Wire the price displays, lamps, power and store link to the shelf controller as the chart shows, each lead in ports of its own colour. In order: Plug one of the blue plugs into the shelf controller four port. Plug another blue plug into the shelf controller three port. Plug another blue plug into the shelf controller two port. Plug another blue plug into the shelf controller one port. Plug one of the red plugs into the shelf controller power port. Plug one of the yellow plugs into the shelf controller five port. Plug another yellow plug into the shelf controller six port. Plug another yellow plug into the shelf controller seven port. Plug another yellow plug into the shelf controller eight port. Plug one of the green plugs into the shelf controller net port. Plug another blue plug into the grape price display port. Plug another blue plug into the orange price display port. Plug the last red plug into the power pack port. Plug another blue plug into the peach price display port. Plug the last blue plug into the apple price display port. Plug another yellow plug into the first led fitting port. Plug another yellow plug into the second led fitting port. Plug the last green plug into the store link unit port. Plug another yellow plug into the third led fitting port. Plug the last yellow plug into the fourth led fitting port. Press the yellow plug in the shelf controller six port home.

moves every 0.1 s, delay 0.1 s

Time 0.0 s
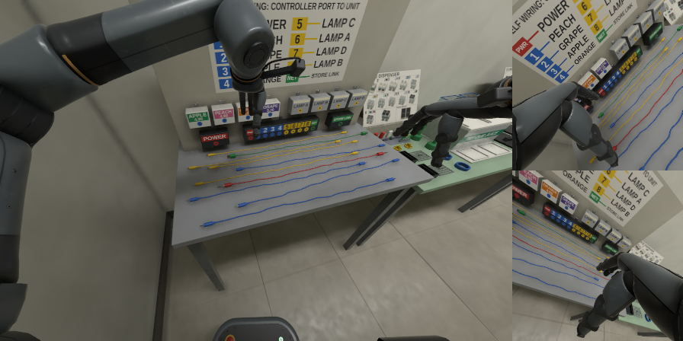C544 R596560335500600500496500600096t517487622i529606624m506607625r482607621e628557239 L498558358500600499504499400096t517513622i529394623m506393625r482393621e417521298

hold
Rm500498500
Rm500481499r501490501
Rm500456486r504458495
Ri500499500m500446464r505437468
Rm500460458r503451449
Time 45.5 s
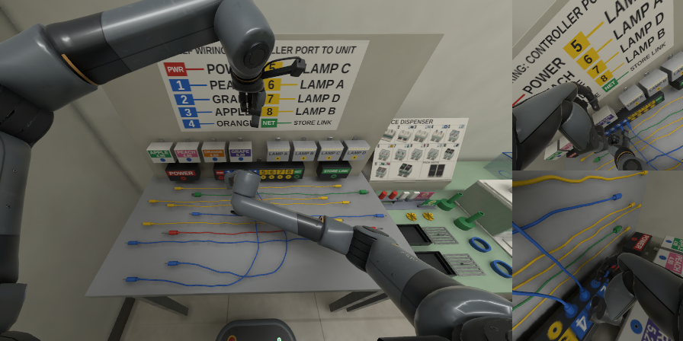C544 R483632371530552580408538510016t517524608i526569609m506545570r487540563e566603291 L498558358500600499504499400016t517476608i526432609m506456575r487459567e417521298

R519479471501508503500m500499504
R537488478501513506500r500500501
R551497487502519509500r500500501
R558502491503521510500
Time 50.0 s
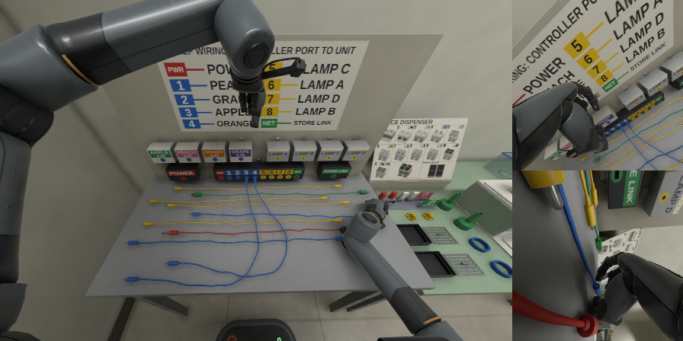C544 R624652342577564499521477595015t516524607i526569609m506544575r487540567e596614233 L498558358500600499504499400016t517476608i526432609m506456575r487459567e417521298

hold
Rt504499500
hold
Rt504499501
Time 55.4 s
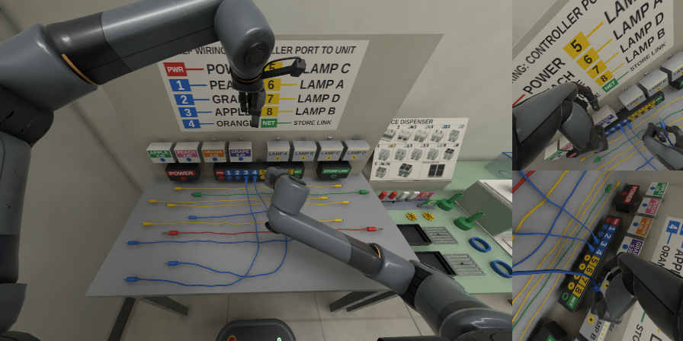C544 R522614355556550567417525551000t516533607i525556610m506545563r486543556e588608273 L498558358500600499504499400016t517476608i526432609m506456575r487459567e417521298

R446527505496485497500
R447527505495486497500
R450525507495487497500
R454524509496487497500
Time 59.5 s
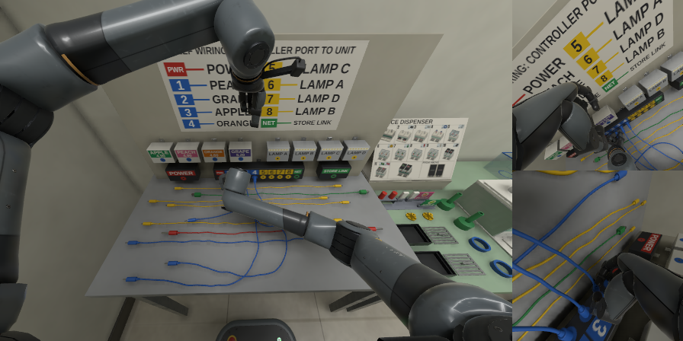C544 R477641376533558574409539510001t517532608i525555609m506545563r486543556e557602293 L498558358500600499504499400016t517476608i526432609m506456575r487459567e417521298

R502500509
R502500510
R502500512
R503500511
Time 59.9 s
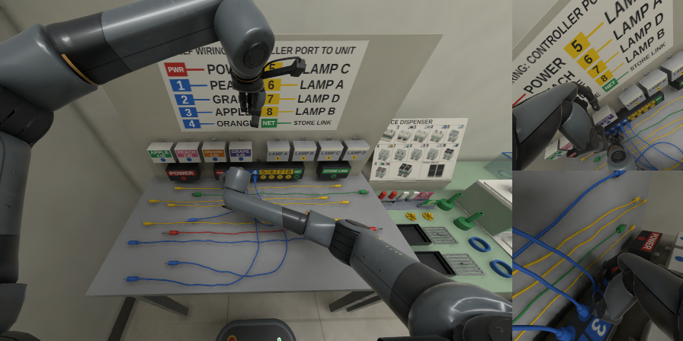C544 R477641379533558575408539510001t517532608i525555608m506545563r486543556e556601295 L498558358500600499504499400016t517476608i526432609m506456575r487459567e417521299

hold
hold
hold
hold
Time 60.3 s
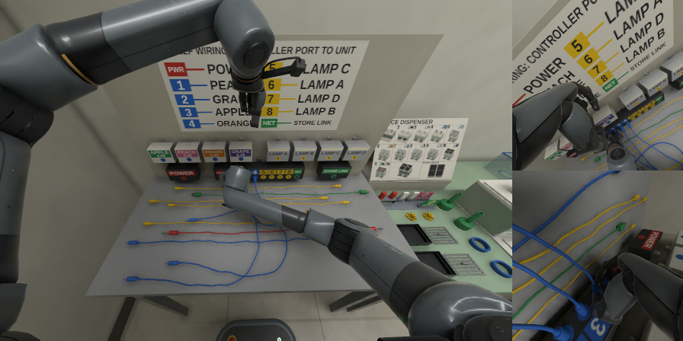C544 R477641380533558575408539510001t517532608i525555608m506545563r486543556e556601295 L498558358500600499504499400016t517476608i526432609m506456575r487459567e417521298

hold
R501500503
R500500500
R500500499
R500500498t504521488
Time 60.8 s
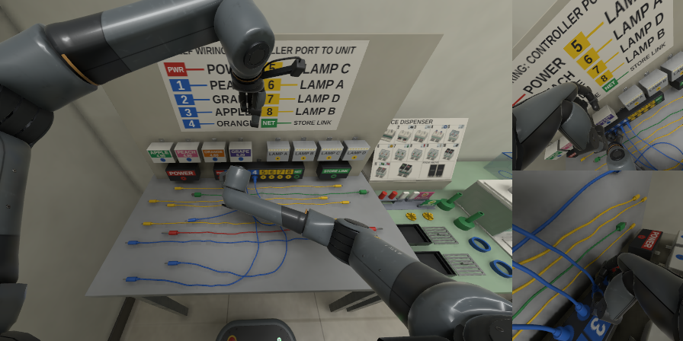C544 R477641379533558575408539510001t517532608i525555608m506545563r486543556e556601294 L498558358500600499504499400016t517476608i526432609m506456575r487459567e417521298

R500500497t504517491i499485489
R500500498500499500500t503513493i499488492m500501499r500500499
R499500498t503512494i499489493
Rt503511495
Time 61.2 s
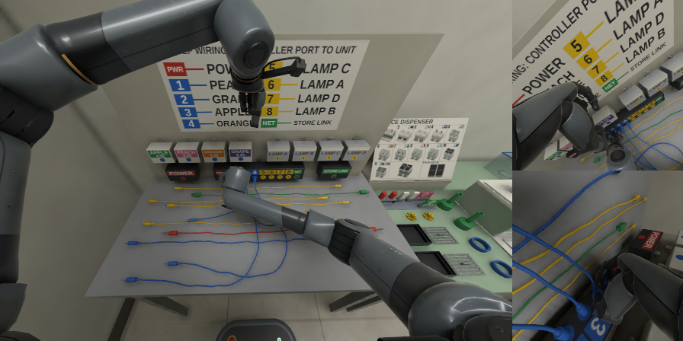C544 R477641379533558575408539510001t516532608i525555609m506545563r486543556e556601294 L498558358500600499504499400016t517476608i526432609m506456575r487459567e417521298

Ri499490493
Rt504513494i499488492m500499501r500500501 L499500500
Rt504515492i499486490
Rt505517491i499485489
Rt503514493i499487491
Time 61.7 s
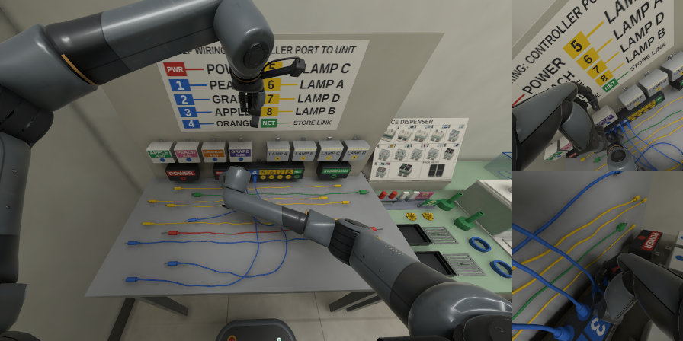C544 R477641379533558575408539510001t516532608i525555609m506545563r486543556e556601294 L498558358500600499504499400016t517476608i526432609m506456575r487459567e417521298

R499500499t501505498i500495497
R500500500t500499500i500501500 L500499499
Rt500498500
Rt500498500i500503500
R499498497t500498500i500503500
R497495494t501494501i501507500m500500501r500499501
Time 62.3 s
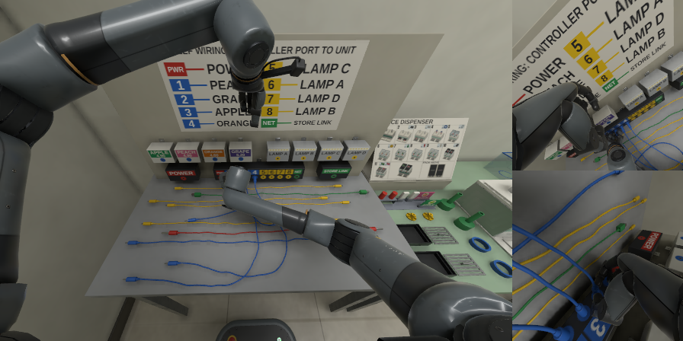C544 R477641379532558575408539510004t516530608i525557609m506545563r486543556e556601294 L498558358500600499504499400016t517476608i526432609m506456575r487459567e417521298

R494489490t501491500i501511500m500499506r500499505
R492483485t501495499m500500506r500499505
R492476476t501499499m500500506r500499505
R496472468500502500500m500500506r500499505
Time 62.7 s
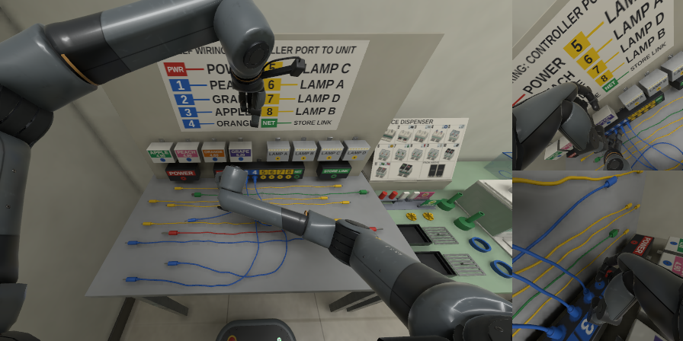C544 R474635373532558575408539510017t517523608i526568609m506544569r487542561e556601294 L498558358500600499504499400016t517476608i526432609m506456575r487459567e417521298

R509475466501507503500r500499504
R523482467502513505500m500500503r500499503
R537492472502519508500e524516478 L501500500
R547499477503523510500m500500501
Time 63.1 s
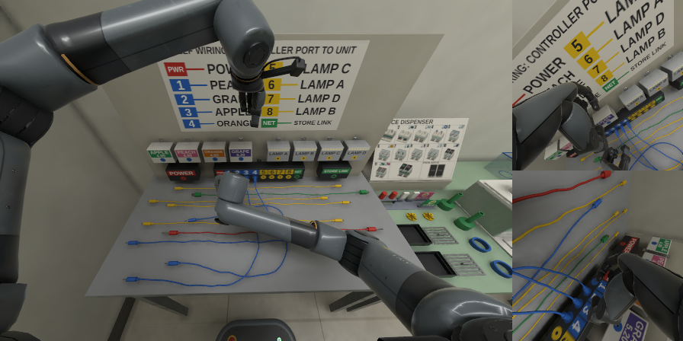C544 R479626360537558573408535519016t517524608i526568609m506544574r487540566e562605289 L498558358500600499504499400016t517476608i526432609m506456575r487459567e417521298

R551502479504525510500
R552502478504526510500
R552502478504526510500
R551502479504526510500
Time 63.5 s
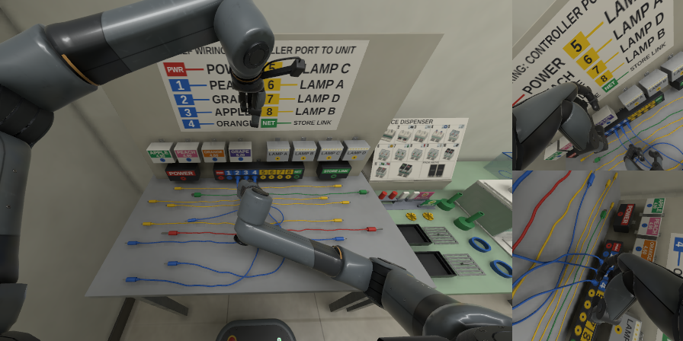C544 R503626348552563558419516556016t517524607i526568609m506544575r487540566e574613275 L498558358500600499504499400016t517476608i526432609m506456575r487459567e417521298

R551502479504525510500
R552502479504525510500
R553502479504526510500
R553502479504526510500e517502464
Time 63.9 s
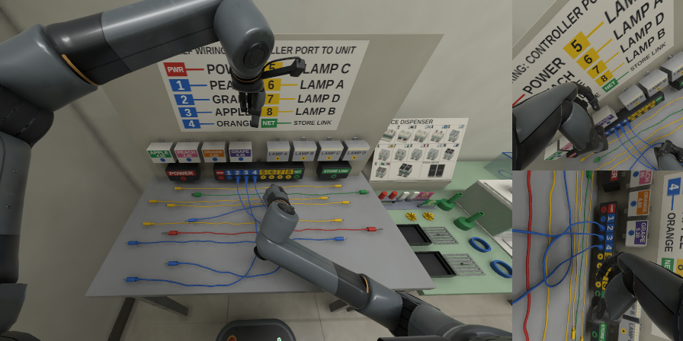C544 R526627339560570540444501583016t517524607i526568609m506544575r487540566e583617259 L498558358500600499504499400016t517476608i526432609m506456575r487459567e417521298

R553502479503526510500e516499464
R553502479503525510500e513498462
R553501479504525510500e510497460
R553501478504526510500e507496461
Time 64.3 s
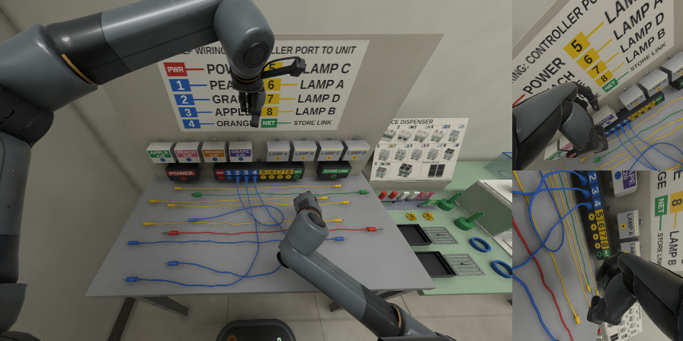C544 R547628330559577523474491596016t517524607i526568609m506544575r487540566e590617242 L498558358500600499504499400016t517476608i526432609m506456575r487459567e417521298

R553502478504525509500e505494462
R551502480504524509500e503494464
R540501484503519507500
R526501489502513504500
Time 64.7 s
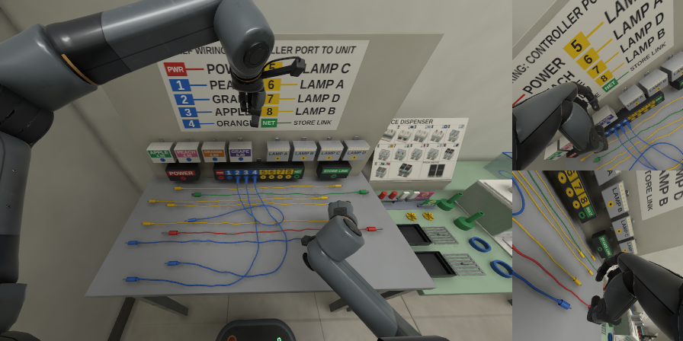C544 R569629321552585507513484598016t517524607i526568609m506544575r487540566e593615225 L498558358500600499504499400016t517476608i526432609m506456575r487459567e417521298

R513501495501506502500
R504500499500502500500
hold
hold
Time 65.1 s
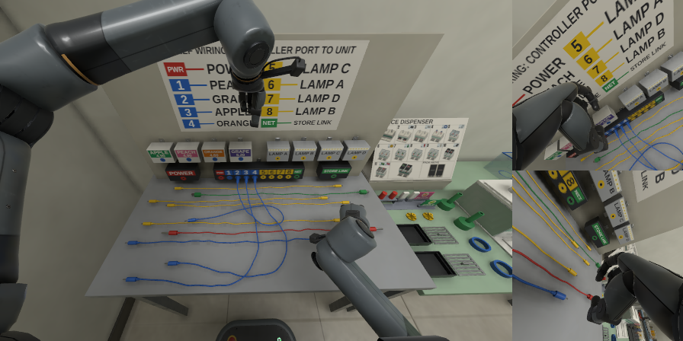C544 R576629318549587502525483595016t517524607i526568609m506544575r487540566e593614220 L498558358500600499504499400016t517476608i526432609m506456575r487459567e417521298

hold
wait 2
R499507500500500497500
R498515500499500492500
R498526500499501486500
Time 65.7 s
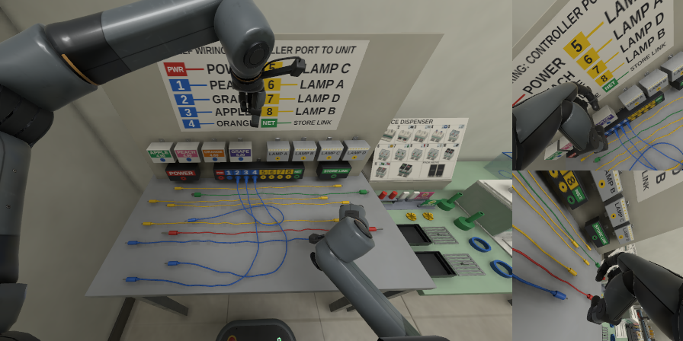C544 R576629318550587502525483595016t517524607i526568609m506544575r487540566e593614220 L498558358500600499504499400016t517476608i526432609m506456575r487459567e417521298

R497535500499501481500
R497537500499500482500
R497533500499500485500e498503510
R498527500500500491500
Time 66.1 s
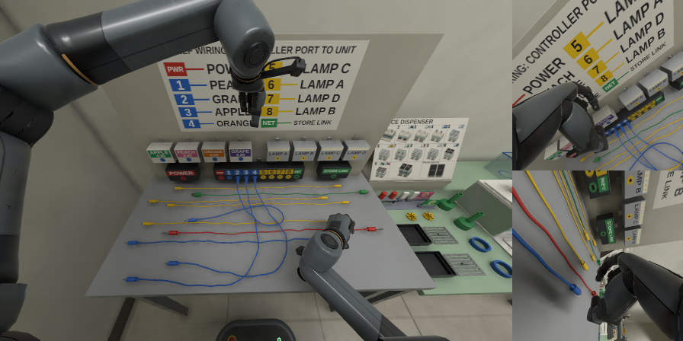C544 R576641318568573501521479595016t517524607i526568609m506544575r487540566e592615223 L498558358500600499504499400016t517476608i526432609m506456575r487459567e417521298

R500520500500500496500
R500513499
R500507500
R500504500
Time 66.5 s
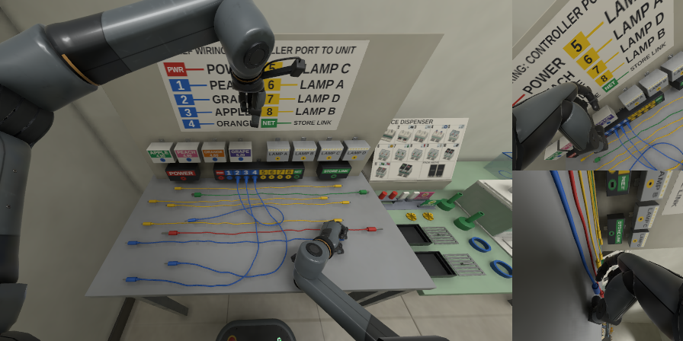C544 R576652318577564501519477595016t516524607i526568609m506544575r487540566e591616226 L498558358500600499504499400016t517476608i526432609m506456575r487459567e417521298

hold
Rt503499501
R501502500500500500500
Rt504499501
hold
Rt505499502
hold
Rt505499502
Rt505499501
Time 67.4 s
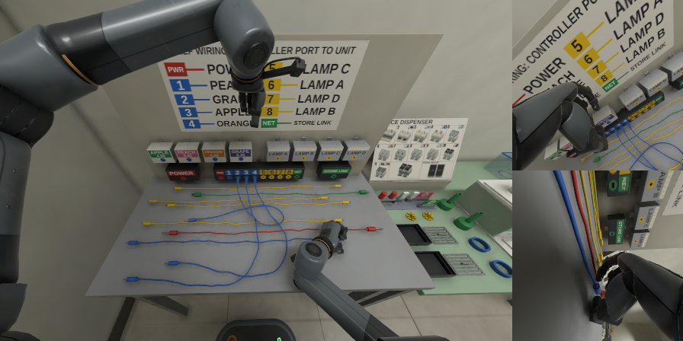C544 R576652318577564501518477596015t516524607i526568609m506544575r487540566e591616226 L498558358500600499504499400016t517476608i526432609m506456575r487459567e417521298

Rt504502501i500497500
Rt502505500i500495500
Ri500495500
Rt501504500i499495500
Ri500495500
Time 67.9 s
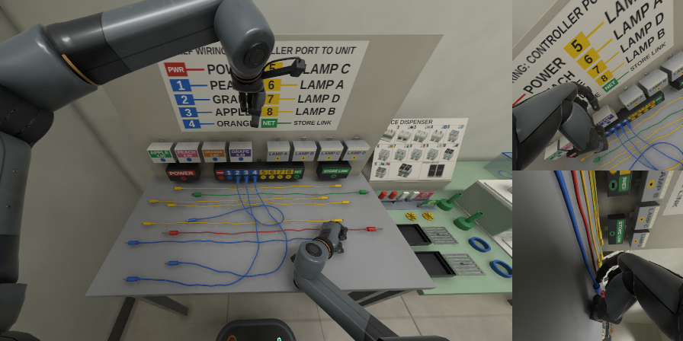C544 R576652318577564501518477596010t516528607i526564609m506544575r487540566e591616226 L498558358500600499504499400016t517476608i526432609m506456575r487459567e417521298

Ri500495500
Rt501502500i499495500
Rt501503500i499495500
Rt501503500i499495500
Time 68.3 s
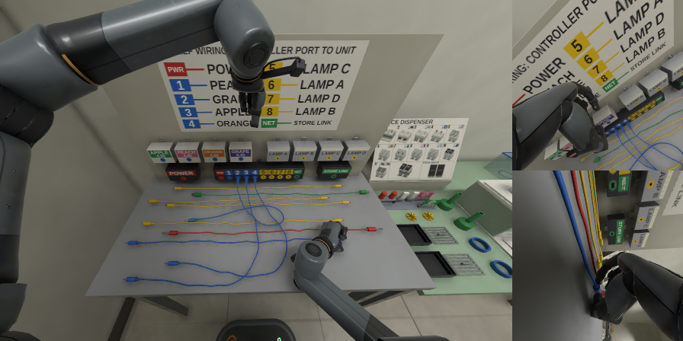C544 R576652318577564501518476595006t516530608i525560609m506544575r487540566e591616226 L498558358500600499504499400016t517476608i526432609m506456575r487459567e417521298

Rt501504500i500495500
Rt501500500i500499500
Rt501507496i499492495m500500498r500500499
Rt502515492i499486490m500500497r500500497
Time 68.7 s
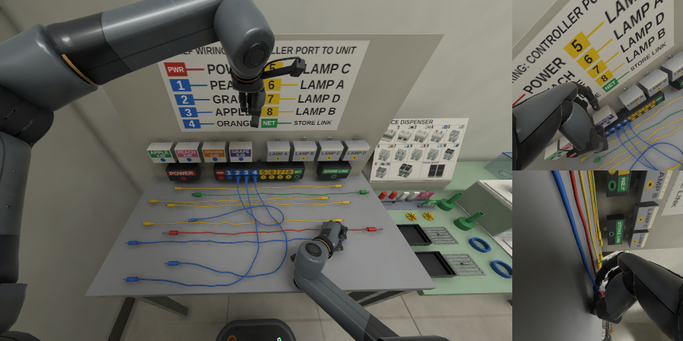C544 R576652318577564501518476595002t517532608i525557610m506544575r487540566e591616226 L498558358500600499504499400016t517476608i526432609m506456575r487459567e417521298

Rt503519490i498481487m500500497
Rm500500497r500500497
R500499499t504519491i498480487m500500497r500500497
R501496499m500500497r500500497
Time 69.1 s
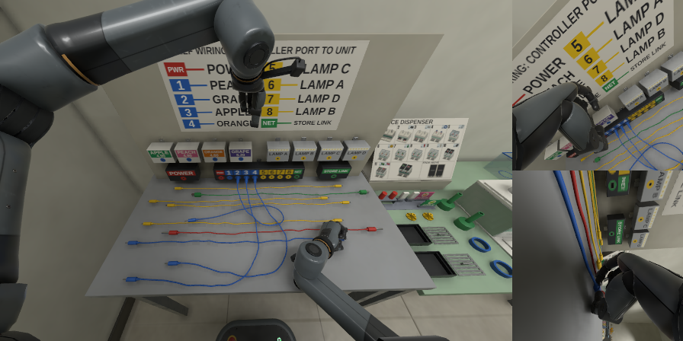C544 R576652318577564501518476595000t516534606i525557609m506544572r487540564e591616226 L498558358500600499504499400016t517476608i526432609m506456575r487459567e417521298

R501492499t505519490i498480486m500500497r500500497
R500490499t505515492i499483488m500500497r500500497
R500493499t505511495i499487491m500500497
R500497500t505507497i499490493m500500497r500501498
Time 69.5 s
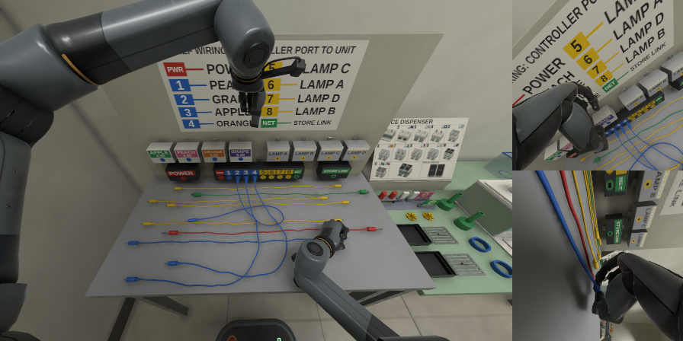C544 R576650318577564501518477595000t514534607i525556610m506544568r487540560e591616225 L498558358500600499504499400016t517476608i526432609m506456575r487459567e417521298

Rm500500497
Rm500501498r500501499
hold
Rt502509496r500501499
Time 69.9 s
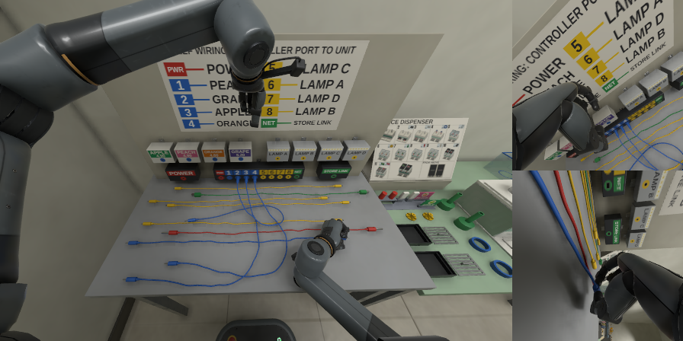C544 R576649318577564501519477595000t517533607i525556610m506544564r487541557e591616225 L498558358500600499504499400016t517476608i526432609m506456575r487459567e417521298

hold
hold
hold
R500492501
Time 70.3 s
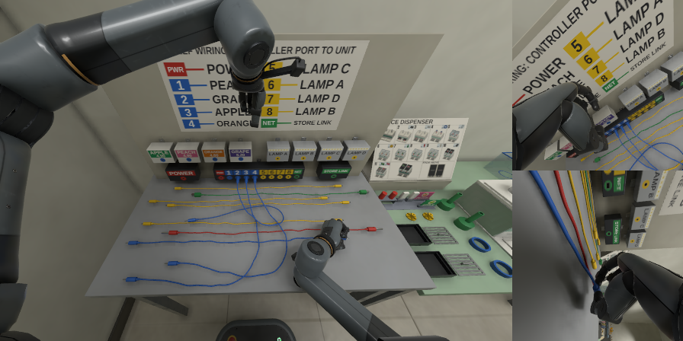C544 R576649318577564501519477595001t516533607i525556610m506545563r487542556e591616225 L498558358500600499504499400016t517476608i526432609m506456575r487459567e417521298

R499483503500499500500
R494471506499496499500
R486462510497493497500e503501516
R474459514495486495500e503502524
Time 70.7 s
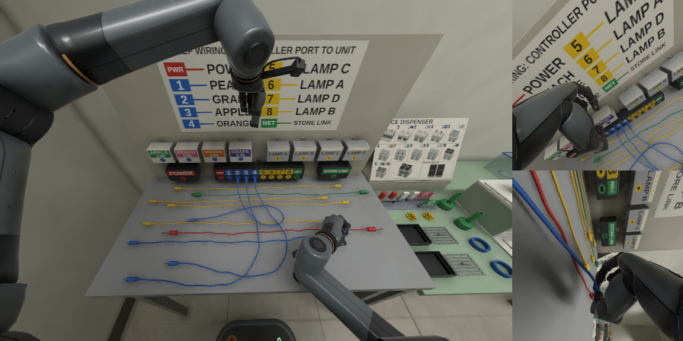C544 R575644319577564502517477596001t516533607i525556610m506545563r486542556e591616227 L498558358500600499504499400016t517476608i526432609m506456575r487459567e417521298

R464460517494480494500e501502528
R459461519493477493500i499489492r500501500e498502533
R457462519492476492500t503512495i499487491e494502536
R456468519492476493500t503514494i499486490e490501537
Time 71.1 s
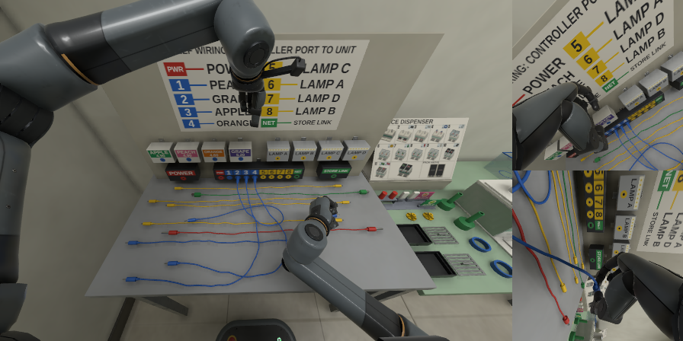C544 R560623327580557519487486598001t516533607i525556609m506545563r486542556e591617239 L498558358500600499504499400016t517476608i526432609m506456575r487459567e417521298

R455474519493477493500t504516492i499484488e488500537
R454480518493477493500t504518491i499482486
R453487518493478493500t505519490i499481485
R452494518493478494500
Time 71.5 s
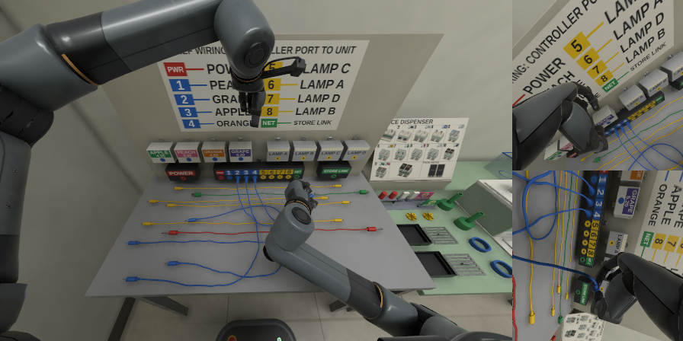C544 R539611336576551540453501588001t516534607i525556609m506545563r486543556e585617255 L498558358500600499504499400016t517476608i526432609m506456575r487459567e417521298

R452501518493479495500
R451508517493480495500
R450515517494480494500
R448522517494480495500
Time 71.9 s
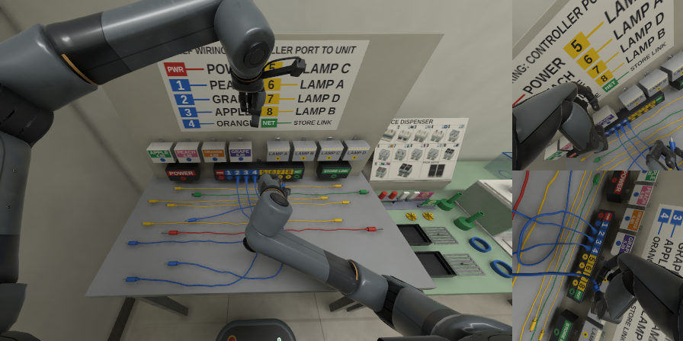C544 R517611344565550557428515568001t516534607i525556609m506545563r486543556e576616268 L498558358500600499504499400016t517476608i526432609m506456575r487459567e417521298

R448526517494481495500
R448528517494481495500e481492521
R448530517493481496500e480491521
R451529517494482496500
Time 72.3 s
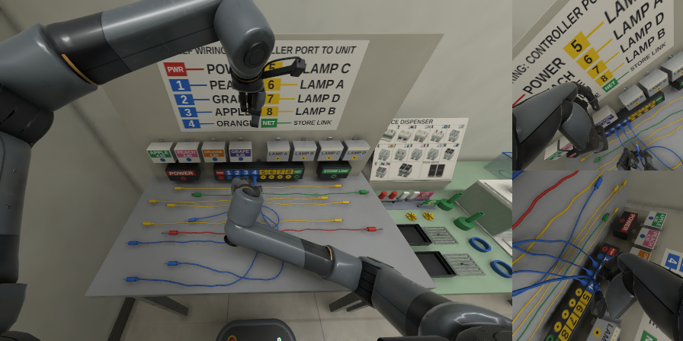C544 R493621351551549570414528543001t516534607i525556609m506545563r486543556e567613278 L498558358500600499504499400016t517476608i526432609m506456575r487459567e417521298

R455527518494483496500
R464525520495487497500
R474522523497490499500
R485520525498494500500
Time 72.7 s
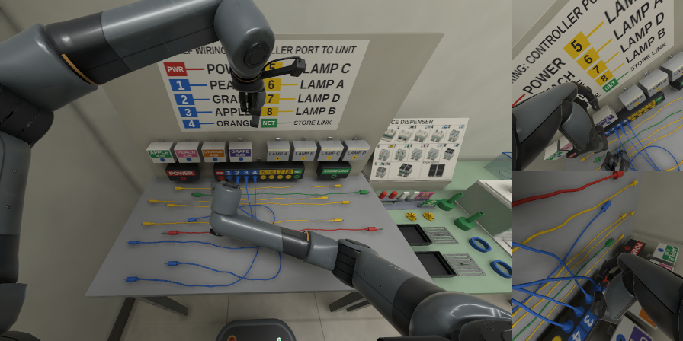C544 R475632358539552576409537521001t516534607i525556609m506545563r486543556e556609286 L498558358500600499504499400016t517476608i526432609m506456575r487459567e417521298

R494517525498497500500
R499512520499499501500
R500508514
R501504507t505518491i499482486
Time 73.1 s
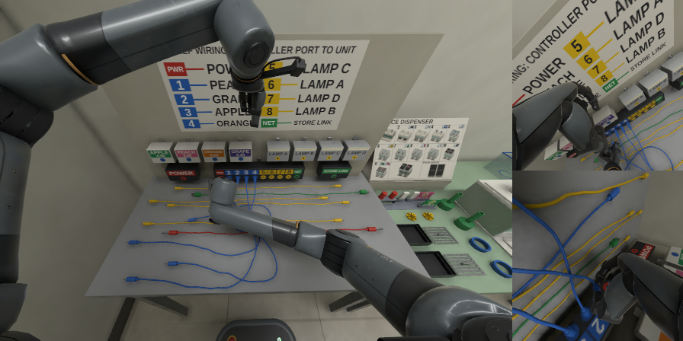C544 R468640370534553578409539513001t516534607i525556609m506545563r486543556e551605289 L498558358500600499504499400016t517476608i526432609m506456575r487459567e417521298

Rt504513494i499485489m500500499r500500499
Rt503509496i499489492
Rt503508497i499490493
hold
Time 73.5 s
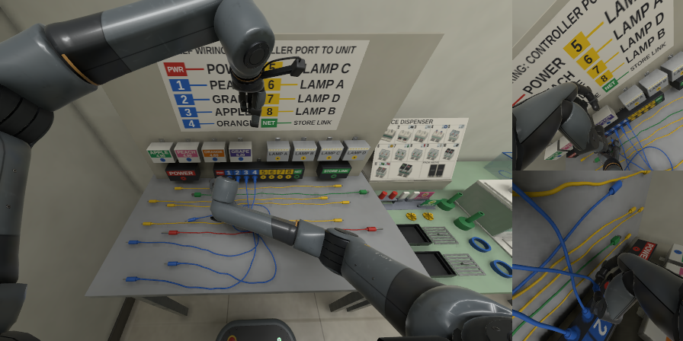C544 R468641371533554578409539513001t516533607i525556609m506545563r486543556e550605290 L498558358500600499504499400016t517476608i526432609m506456575r487459567e417521298

Rm500500501r500500501
hold
hold
R500500504498501500500
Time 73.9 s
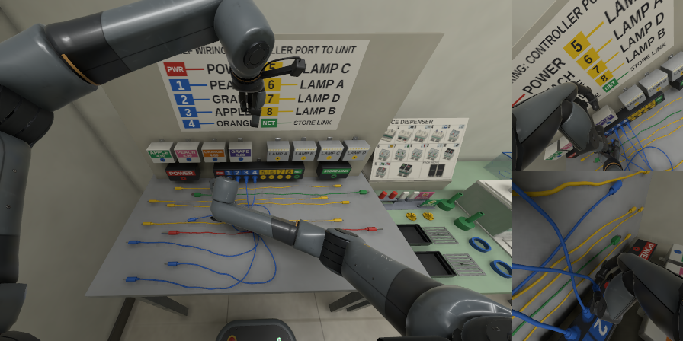C544 R469641371533554578409538513001t517533607i525556609m506545563r486543556e550605290 L498558358500600499504499400016t517476608i526432609m506456575r487459567e417521298

R499500507496501500500
R498499507496501500500
R498499506
R500499505500500500500
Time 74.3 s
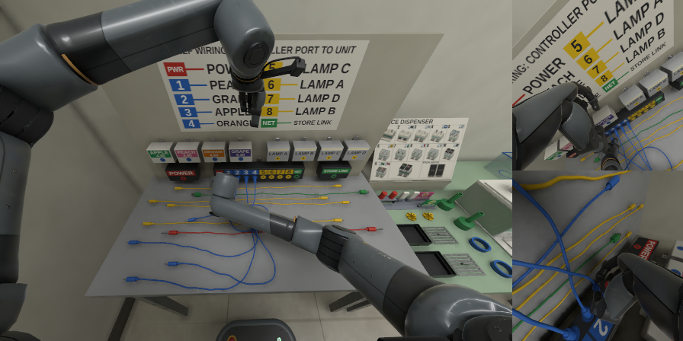C544 R468641374534557575409539512001t517533607i525556609m506545563r486543556e548603291 L498558358500600499504499400016t517476608i526432609m506456575r487459567e417521298

R500499505
R501500505
R500500504
Rt502510496i499489492
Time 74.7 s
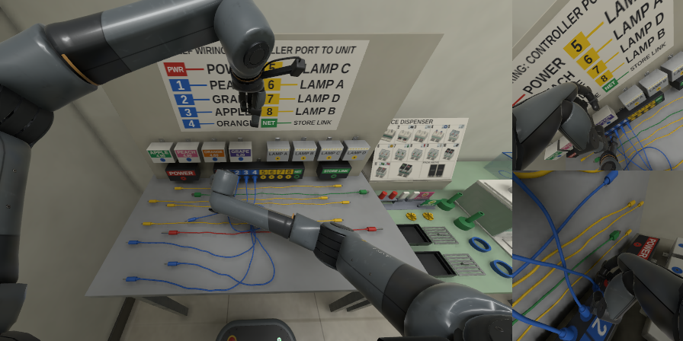C544 R468641376534557575409539512001t517533608i525556609m506545563r486543556e547602292 L498558358500600499504499400016t517476608i526432609m506456575r487459567e417521298

Rt502512495i499487491
Rt502514494i499486490
Rt503516493i499484488
Rt503518491i499482486
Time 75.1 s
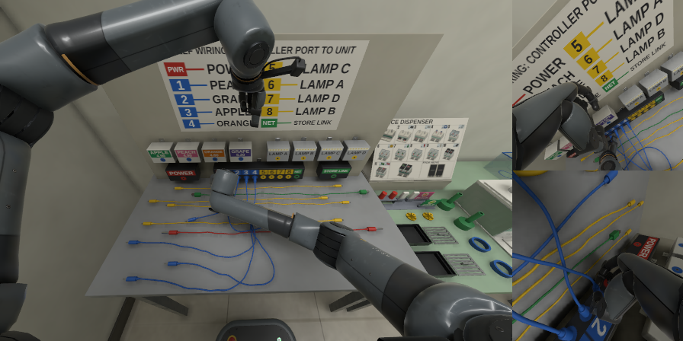C544 R468641376534557575409539512001t517533607i525556609m506545563r486543556e547602293 L498558358500600499504499400016t517476608i526432609m506456575r487459567e417521298

Rt504520490i499481485
hold
hold
R501500504501499500500
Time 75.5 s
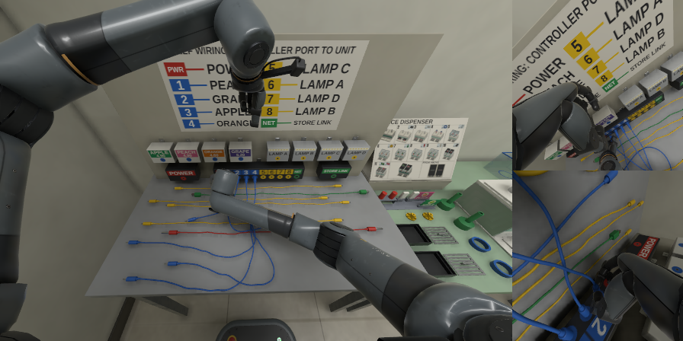C544 R468641376534557575409539512001t517533607i525556609m506545563r486543556e547602293 L498558358500600499504499400016t517476608i526432609m506456575r487459567e417521298

R501500505502498500500
R502500507502499500500
R502500509502499500500
R502500511
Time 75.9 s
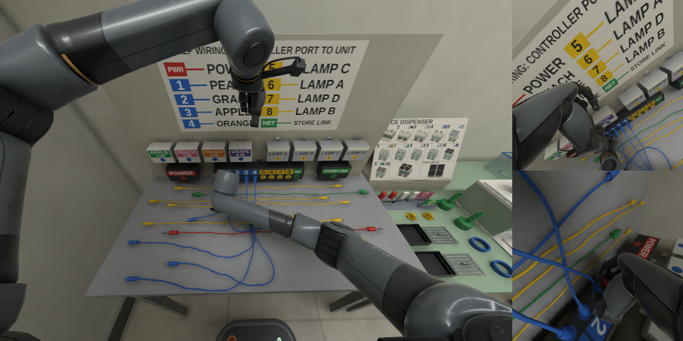C544 R468641378533556576408539511001t517533607i525556609m506545563r486543556e548602293 L498558358500600499504499400016t517476608i526432609m506456575r487459567e417521298

R503500512
hold
R502501509
hold
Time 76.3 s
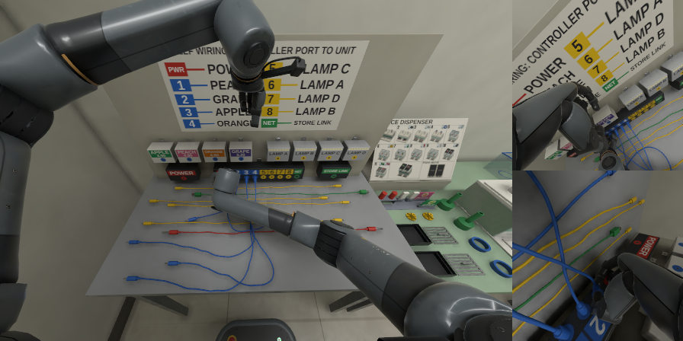C544 R468641380532555577408539511001t517533607i525556608m506545563r486543556e547601294 L498558358500600499504499400016t517476608i526432609m506456575r487459567e417521298

hold
hold
hold
R501500503
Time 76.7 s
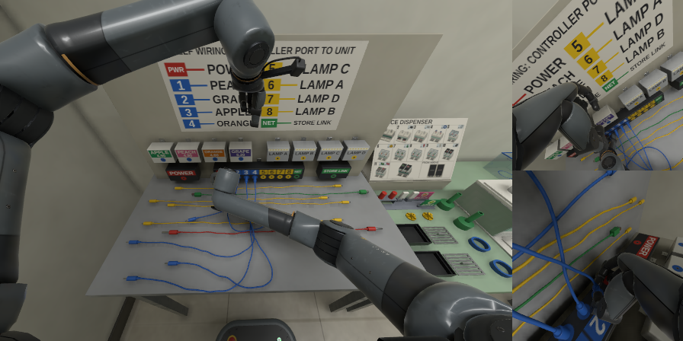C544 R468641380532555577408538511001t517533607i525556608m506545563r486543556e547601294 L498558358500600499504499400016t517476608i526432609m506456575r487459567e417521299

R500500500
R500501498
R500501497
Rt503519490i499483487
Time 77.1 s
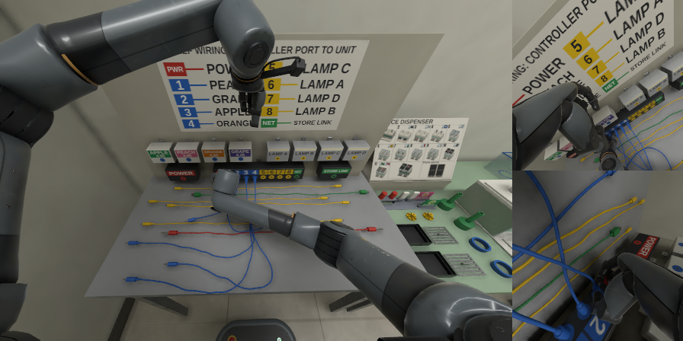C544 R468641378532555577408539511001t517533608i525556609m506545563r486543556e547602292 L498558358500600499504499400016t517476608i526432609m506456575r487459567e417521298

R499500498i499482487
Rt505520489i499481486
hold
hold
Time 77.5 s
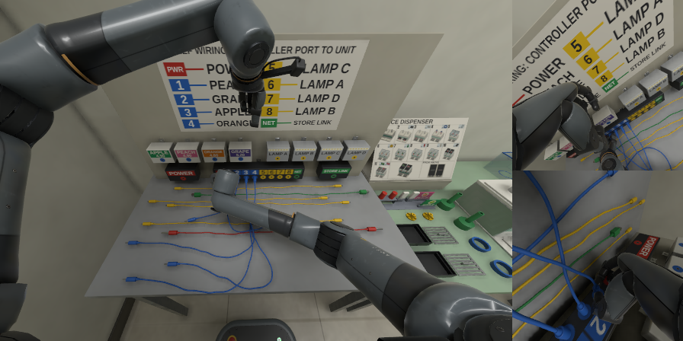C544 R468641378533555577408539511001t516533608i525555609m506545563r486543556e547602293 L498558358500600499504499400016t517476608i526432609m506456575r487459567e417521298

R499500499t502511495i499490493
Rt500500499i500499500
Rt500499500i500501500
Rt500498500i500502500
R499498498t500498500i500503500
R497495495t500497500i500503500
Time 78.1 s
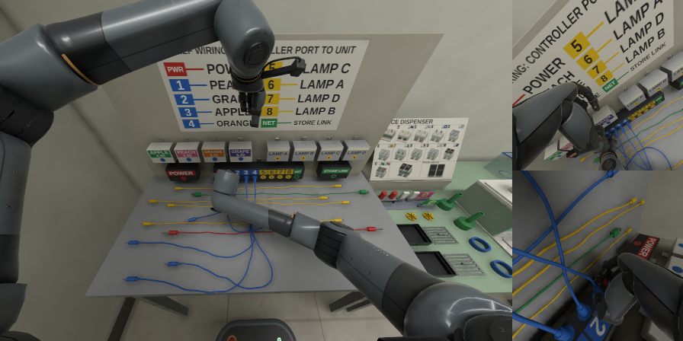C544 R468641378532555577408539511003t515531608i525557609m506545563r486543556e547602293 L498558358500600499504499400016t517476608i526432609m506456575r487459567e417521298

R495489490t501492501i501510500m500499504r500498504
R493483484t502493500i501510500m500500506r500497506
R492477477t502496500m500500506r500498507
R496473470500501500500m500500506r500499506e511496505
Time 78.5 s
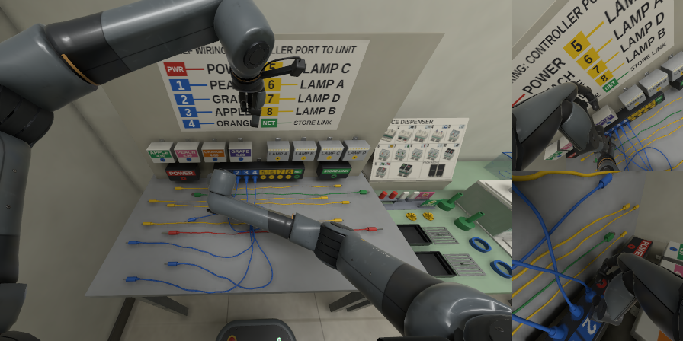C544 R466637375532555577408538511012t516526608i525564609m506544566r487542559e547602292 L498558358500600499504499400016t517476608i526432609m506456575r487459567e417521298

R509475468501505502500m500499505
R524482470501509504500m500499504r500500502e521514487
R541491476502514506500m500500502e526521477
R554497483502519508500r500500501e533520473
